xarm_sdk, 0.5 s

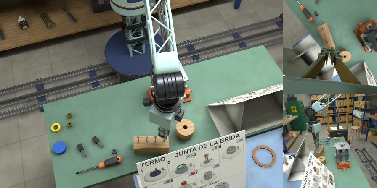R 1051 -163 158, 1 0 -100, -71 70 -1, 8. Base. Camera 1534 -377 1286, -52 14 -85, 30 95 -3
arm.set_servo_cartesian([1050.8, -162.7, 157.6, -179.6, 0.1, -134.7])
arm.set_gripper_position(36)
base.move(0.0, 0.0, 0.0)

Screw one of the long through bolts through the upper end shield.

arm.set_servo_cartesian([1043.8, -160.8, 236.6, -179.9, 0.0, -134.2])
arm.set_gripper_position(2)
base.move(0.0, 0.2, 0.0)
